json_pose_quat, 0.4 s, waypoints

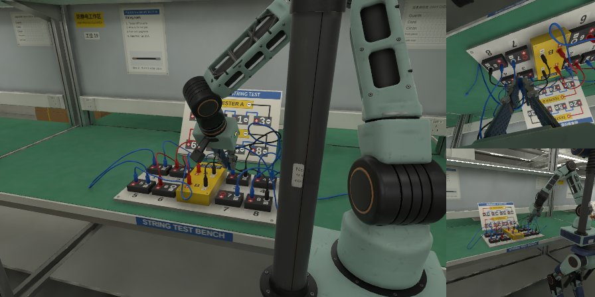R 268 365 1012, 61 2 -79, -4 100 -1, 12. Base. Camera -438 103 1357, 86 34 -37, 37 -93 -1
{"arm": {"position": [0.268, 0.365, 1.012], "rotation": [0.325, -0.021, 0.945, 0.003], "gripper": 0.012}, "base": [0.000, 0.000, 0.000]}

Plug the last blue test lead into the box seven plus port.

{"arm": {"position": [0.284, 0.396, 0.948], "rotation": [0.345, -0.048, 0.937, 0.017], "gripper": 0.006}}
